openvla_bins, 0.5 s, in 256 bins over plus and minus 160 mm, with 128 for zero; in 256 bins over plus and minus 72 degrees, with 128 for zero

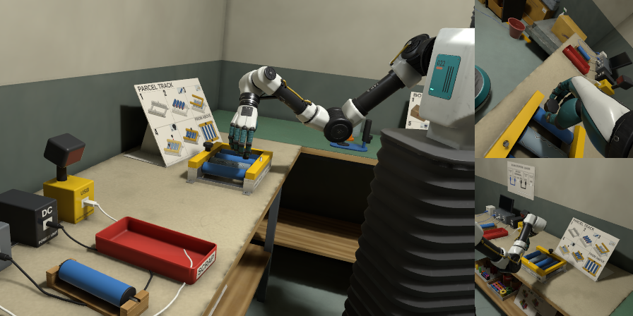R 29 -24 1252, -9 95 30, -16 29 -95, 28, tips 15 26 124, 22 70 125, 4 69 125, -13 63 121, -28 65 109. Base. Camera 479, 10 -95 -30

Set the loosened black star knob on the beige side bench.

86 146 70 125 161 139 35 128 128 128 128 128 128 128 128 128 128 128 128 128 128 128 128 128 128
